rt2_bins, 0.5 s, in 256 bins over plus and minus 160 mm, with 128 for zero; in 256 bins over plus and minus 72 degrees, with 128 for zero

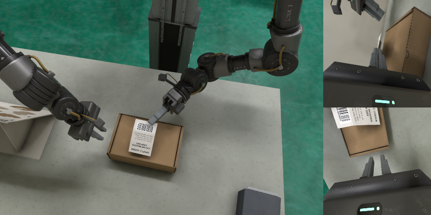R 484 -128 138, 0 34 -94, 100 0 0, 20. L 404 27 141, 84 -52 -15, -18 0 -98, 0. Base. Camera 721 106 943, -42 -7 -90, -22 97 3

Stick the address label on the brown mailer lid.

0 128 198 125 115 128 129 210 122 128 100 128 128 129 255 128 128 128
